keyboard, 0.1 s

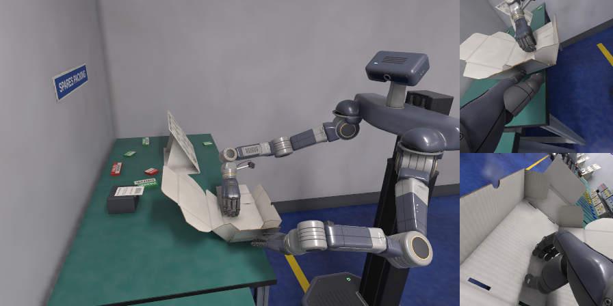R 27 715 1113, 0 100 0, 15 0 -99, 39, tips 15 20 124, 21 73 125, 4 76 125, -12 77 122, -27 79 109. L 168 672 758, 2 99 12, 53 9 -84, 47, tips 52 -87 76, 25 -146 94, 4 -153 103, -17 -145 97, -39 -125 83. Base. Camera 1552, 0 38 93, 100 -1 0

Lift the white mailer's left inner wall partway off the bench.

R> z2 L> a13 r9 w5 k2 e3 j1 index 2 -1 -1
